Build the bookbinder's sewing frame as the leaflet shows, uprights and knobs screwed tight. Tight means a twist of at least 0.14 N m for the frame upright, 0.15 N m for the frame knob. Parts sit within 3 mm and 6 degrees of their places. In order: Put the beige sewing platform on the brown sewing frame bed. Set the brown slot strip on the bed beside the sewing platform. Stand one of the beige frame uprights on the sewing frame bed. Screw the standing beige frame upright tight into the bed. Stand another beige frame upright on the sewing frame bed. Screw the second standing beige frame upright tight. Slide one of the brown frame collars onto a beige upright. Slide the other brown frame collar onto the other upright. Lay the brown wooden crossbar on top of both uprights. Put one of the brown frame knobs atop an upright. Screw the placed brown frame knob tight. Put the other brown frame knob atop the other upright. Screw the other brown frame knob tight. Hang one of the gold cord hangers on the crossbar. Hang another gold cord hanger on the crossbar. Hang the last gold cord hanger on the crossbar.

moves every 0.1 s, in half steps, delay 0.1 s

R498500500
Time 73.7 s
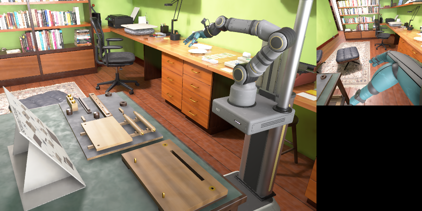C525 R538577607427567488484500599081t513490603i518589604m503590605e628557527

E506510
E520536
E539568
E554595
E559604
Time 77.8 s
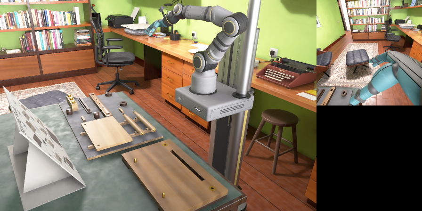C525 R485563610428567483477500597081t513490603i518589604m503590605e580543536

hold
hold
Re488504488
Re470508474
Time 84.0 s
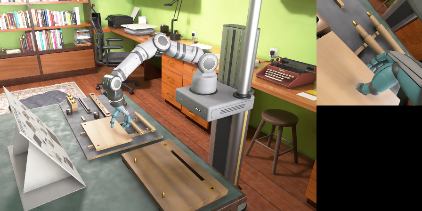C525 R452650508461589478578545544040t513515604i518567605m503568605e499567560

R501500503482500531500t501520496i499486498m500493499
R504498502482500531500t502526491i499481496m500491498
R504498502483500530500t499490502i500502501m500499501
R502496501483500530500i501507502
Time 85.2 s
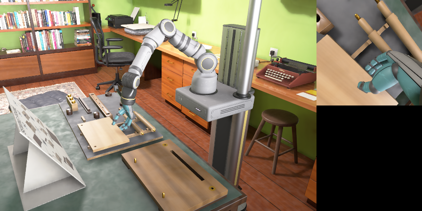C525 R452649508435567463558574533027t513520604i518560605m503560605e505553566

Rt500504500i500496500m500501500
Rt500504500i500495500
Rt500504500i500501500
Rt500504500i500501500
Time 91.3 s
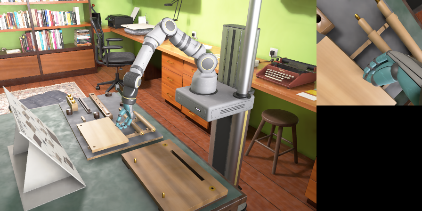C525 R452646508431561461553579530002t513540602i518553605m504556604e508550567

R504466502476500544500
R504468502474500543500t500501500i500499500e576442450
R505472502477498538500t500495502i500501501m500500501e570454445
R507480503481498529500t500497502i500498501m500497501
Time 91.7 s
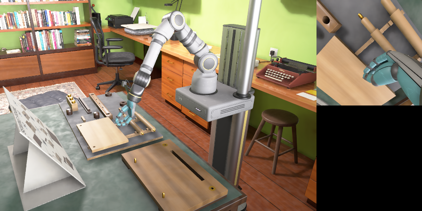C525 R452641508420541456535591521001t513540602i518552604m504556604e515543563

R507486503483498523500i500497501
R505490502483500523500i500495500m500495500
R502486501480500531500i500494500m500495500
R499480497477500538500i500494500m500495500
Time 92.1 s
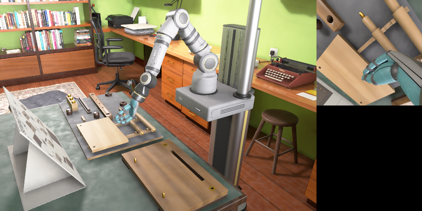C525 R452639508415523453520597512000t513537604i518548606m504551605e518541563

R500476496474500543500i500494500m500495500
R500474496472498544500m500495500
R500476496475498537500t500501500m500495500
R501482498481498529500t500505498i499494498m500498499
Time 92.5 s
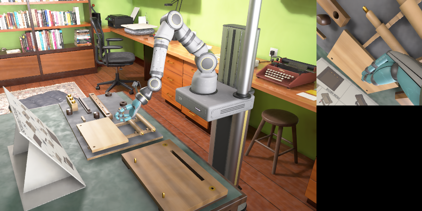C525 R452634508413498451498600499000t513535605i518544606m504545606e512545570

R501488498488500519500
R500494500493500512500
Rt501505499
hold
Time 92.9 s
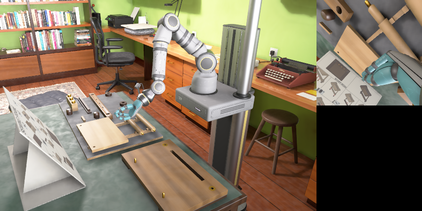C525 R452633508413488451490599494000t512536604i517543606m504545605e510547571

hold
hold
Rt501505498i500496499
R500500500e491510516
Rt501504498e481524540
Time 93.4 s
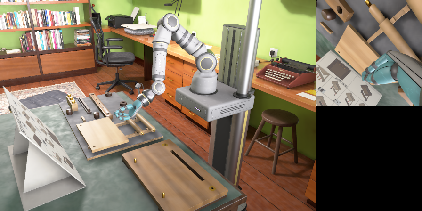C525 R452633508414487451489599494000t512537604i518543606m504545605e510548572

Rm500499500e470538559
Ri500497499e467550571
R498498499502498496500t501503499i500499499m500501500e475544563
R497500501507500490500t501494500i501507501m500507501e489520539
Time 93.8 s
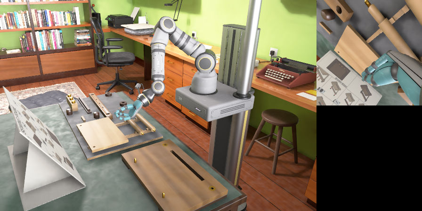C525 R452633508413488452490599494000t512536604i518543606m504544605e505554581

R497504501513498480500t500484500i501517501m500515501
R497510501521500468500t500481500i501521501m500516500
R498512499525498458500i500515499
R496512498527500453500t500492500i499508499m500506500
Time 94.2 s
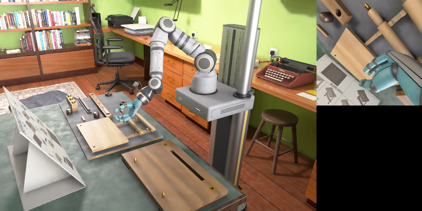C525 R452634508413501451500600501025t512521605i519558607m503559605e506553582

R495510496526500450500t501497500i499503499e544450440
R493506495526500450500e527472453
R492506494525500452500i500500499e500502480
R492508492526500450500
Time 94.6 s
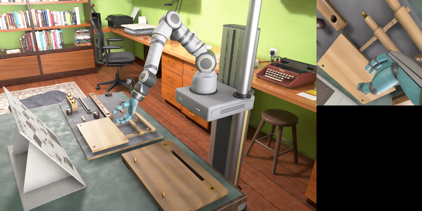C525 R451637508417530454526595516034t512516604i518563606m503563605e512545574

R497514492527498448500
R498516495528498447500
R497516497528498447500
R495516496527498448500
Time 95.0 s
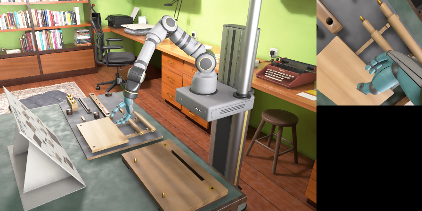C525 R451640507430560461552580530034t513516604i518562605m503563605e505553574

R495518496526498450500
R495520496524498454500
R495524498520500463500
R496532498515500476500
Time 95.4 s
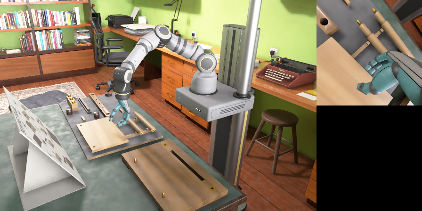C525 R450644507449580469569560540034t513516604i518562605m503563605e499563568

R498536499
R498534499503500499500
R495528498498500505500
R491518496493500512500
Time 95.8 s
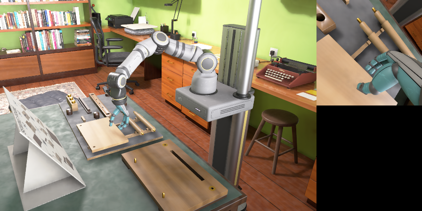C525 R450649507452583472572556542034t513516604i518562605m503563605e498568565

R489508495490500518500
R491498496485500524500
R495494498484500528500
R496490498484500528500
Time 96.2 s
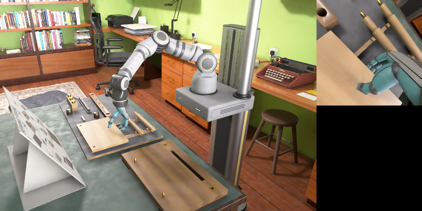C525 R449650506445577468566564539035t513516604i518564605m503563606e498567567

R500492500486500522500
R500494500491500516500
Ri500498500m500499499
R499496502
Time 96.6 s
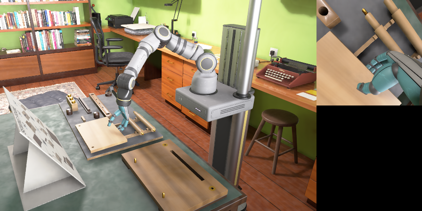C525 R448649505436567463558574534035t513516604i518564605m503563605e500561570

Rm500498499
hold
Ri500498500
Rm500499500
hold
R500498500497500503500t500505500i499500500m500501500
R500496500493500512500i500501500
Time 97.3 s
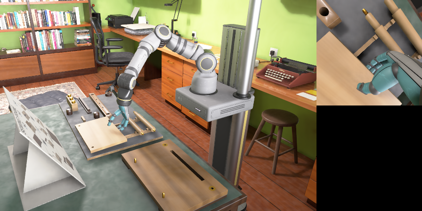C525 R448649505436567463558574534034t513516604i518563605m503563605e501561570

R502494501488500519500t500505500e511478514
R504492502485500524500t500504500i500499500
R504492502486498522500t500504500i500499500
Rt500504500
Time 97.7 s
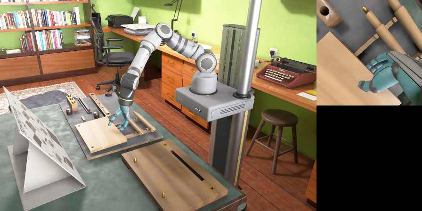C525 R448648505431560460552580530031t513521604i518564605m503564605e502558571

R501496503494500508500t500504500m500500501
Rt500503500m500500501
Rt500503500m500499500
Rt500503500i500499500m500499499
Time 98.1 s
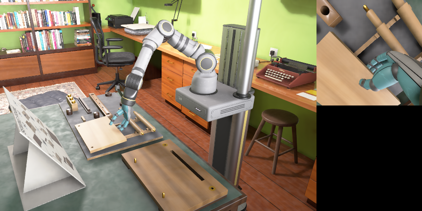C525 R448647505427553457546585526026t513526604i518564606m503565606e504555572

Rt500503500
Rt500504500
hold
R500498500t500504500
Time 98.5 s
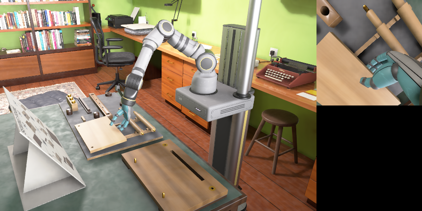C525 R448647506427553457546585526022t513530605i518564606m503565605e504555572

Rt500504500
hold
Rt499504500
Rt500501500
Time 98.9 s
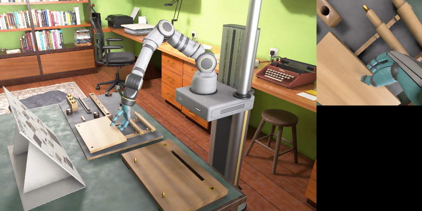C525 R448647505427553457546585526018t513535605i518564606m503565605e504555572

Rt501508496i500492498m500496499
Rt502520490i500484496m500492498
Rt504529482i499477493m500488497
R499498502498500504500t504527482i499477493m500489497
R499494502496500509500m501489497
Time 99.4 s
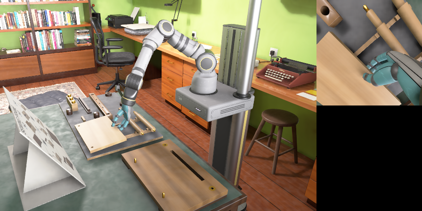C525 R448647505426553457546585526007t513541602i517561605m503561605e504555571

R499490502491500516500i500477492m501489496
R500484500487500525500t504525484
R502482501483500530500
R504480502482498531500
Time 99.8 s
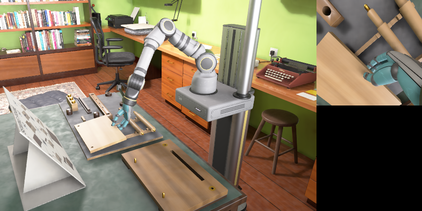C525 R447646505422544455538590522006t514541602i519560605m504561604e507551569

R505482502481498529500
R505484502483498523500
R504488500488500519500t504527482m500492498
hold
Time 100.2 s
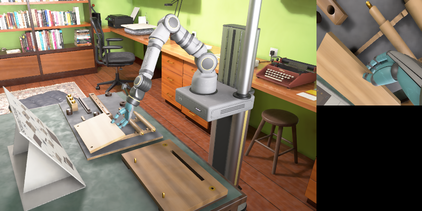C525 R448642506417527451523596514006t514540602i519558604m504559603e510548569

R501494498495500507500
hold
hold
R500498500499500502500
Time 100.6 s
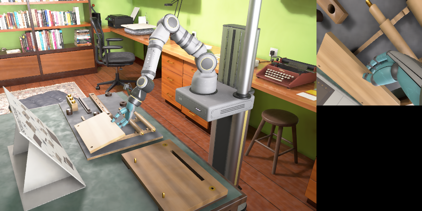C525 R448642505416523451520597511006t514540602i519558604m504559604e509548570

hold
hold
hold
Rt502517491i499489497m500496499
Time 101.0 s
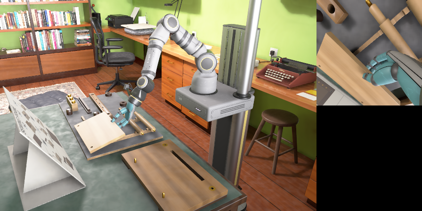C525 R448642505416522451519597511006t514540603i519558604m504559604e509548570

Rt500502499i500499500m500499500
Rt500499500i500501500m500501500
Rt500499500i500501500m500501500
Rt500498500i500501500m500502500
Rt500498500i500502500m500502500
Rt500489500i500506500m500506500
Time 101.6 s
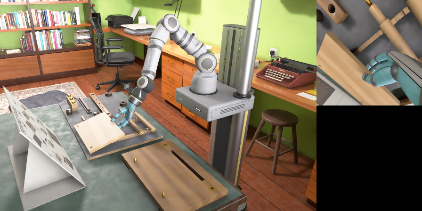C525 R448641505416522451519598511012t514537603i519562605m504562604e509548570

Rt499483501i499507500m500507500
Ri499507501m500507501
Rt499489501i499505501m499505501
R499502502502500496500
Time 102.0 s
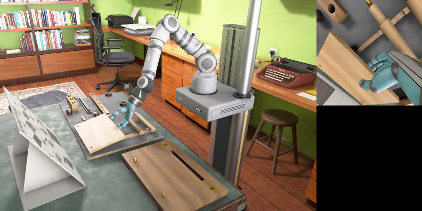C525 R448641505416522451519598511038t512521604i518572605m504572605e509548570

R499504502507500490500i499500500
R497506501512500483500i499498500m500499500
R496508500515500476500i499497500m500498500e512492468
R493508497517500470500m500497500e496506485
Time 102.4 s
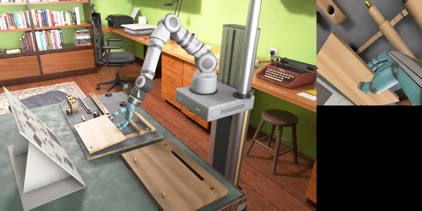C525 R448643506418530452526595516042t512518604i517572606m503573605e511547566

R495512498520500465500i500496500m500496500e474526508
R497514497520500463500
R499512497517500466500i501496499m500497500
R501510498513498475500m501497500
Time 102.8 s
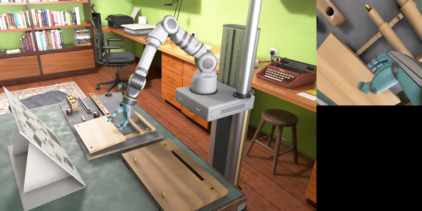C525 R447646505424549457542587525039t512518604i517569605m503570606e507551567

R501504498507498484500
Rm500499500
R500500500
Rt500502500
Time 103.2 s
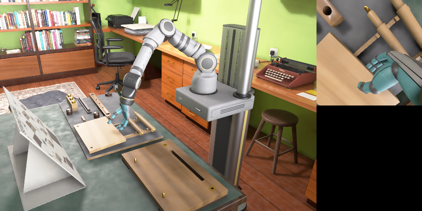C525 R447646505429556458548583528038t512518604i518568605m503568606e505554569

Rt500503500
Ri500500501
Rt500503500
Rt500503500
hold
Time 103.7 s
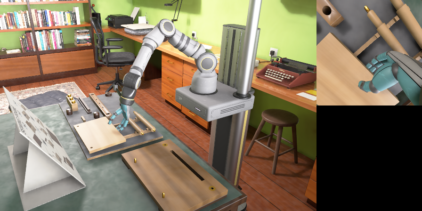C525 R447647505429556458548583528034t513523604i518569606m503569606e505554569

Rt500503500i500500499
hold
Rt500503500
hold
Rt500502500
Rt500502500
Rt500502500
Rt500502500
Rt500502500
Rt500502500
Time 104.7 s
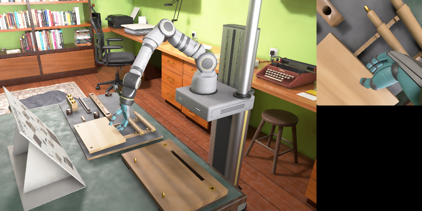C525 R447647505429556458548583528027t513530604i518570605m503569606e505554569

Rt500502500
Rt500502500
Rt500502500
Rt500502500
Rt500502500
Rt500502500
Rt499503500
hold
Rt500503500
Rt500502500m500499499
Rt501506497i500494500m500496499
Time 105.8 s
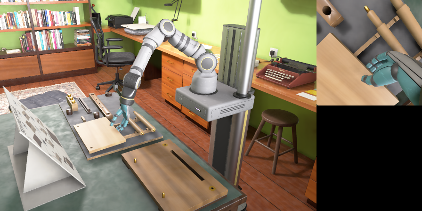C525 R447647505429556458548583528022t513535604i518570605m503569606e505554569

Rt503519490i500484498m500491498
Rt504525485i499479497m500488498
Rt502517490i499485497m500492498
Rt500502499i500496500m500498500
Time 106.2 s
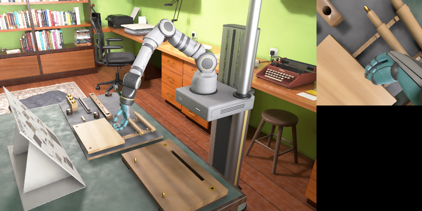C525 R448647505429556458548583528000t515552596i517557604m503560604e505554569

Rt499494504i500501501m500504501
Rt498481508i500506501m500504502
Rt498486507i500504501m500497501
Rt499491505m500496501
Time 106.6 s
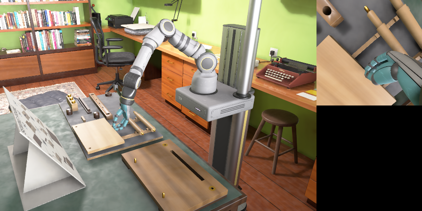C525 R447647505429556458548583528010t513539603i517561605m503562605e505554569

Ri500501500m500495500
Rt501503498i500496499m500499499
hold
hold
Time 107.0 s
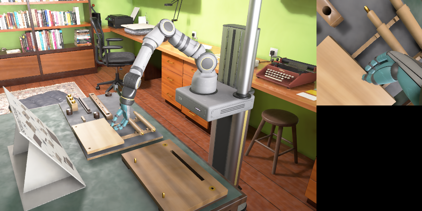C525 R447647505429556458548583528007t513540603i517559604m503559605e505554569

Rt500503499i500497500m500499500
Rt500503499i500497500m500498500
Rt499492503i500502501m500500501
Rt499495503i500498501m500501501
hold
Ri500496500m500501500
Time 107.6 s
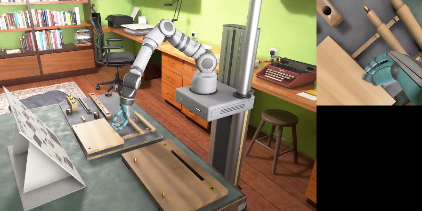C525 R448647505429556458548583528009t512536604i517557605m503559605e505554569

Rt501507497i500495499m500497499
hold
Ri500497499
hold
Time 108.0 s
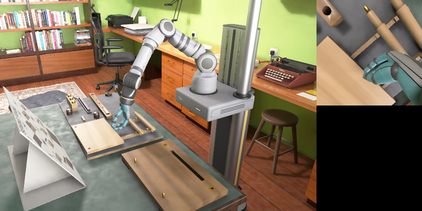C525 R448647505429556458548583528000t513543602i517554605m503556604e505554569

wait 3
R500498500498500504500
R499496502497500507500
R499494502492500514500
R501490503486500522500
R502488501484500528500
